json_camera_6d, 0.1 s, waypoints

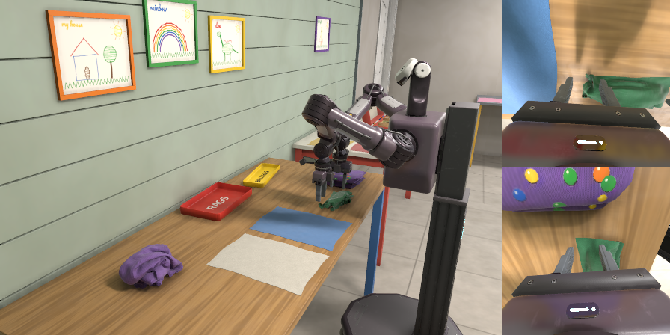R 406 84 1912, 0 95 31, 90 14 -42, 48. L 297 123 1740, 0 95 31, 49 -27 83, 51. Base. Camera 1486, 0 -95 -31
{"right": {"position": [0.406, 0.084, 1.912], "rotation": [0.437, -0.275, 0.856, 0.899, 0.138, -0.415], "gripper": 0.048}, "left": {"position": [0.297, 0.123, 1.740], "rotation": [-0.874, -0.153, 0.460, 0.485, -0.268, 0.833], "gripper": 0.051}, "base": [0.000, 0.000, 0.000]}

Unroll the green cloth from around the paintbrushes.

{"right": {"position": [0.404, 0.089, 1.913], "rotation": [0.434, -0.269, 0.860, 0.901, 0.138, -0.412], "gripper": 0.048}, "left": {"position": [0.295, 0.133, 1.745], "rotation": [-0.878, -0.149, 0.455, 0.479, -0.273, 0.834], "gripper": 0.048}, "base": [0.000, 0.000, 0.000]}
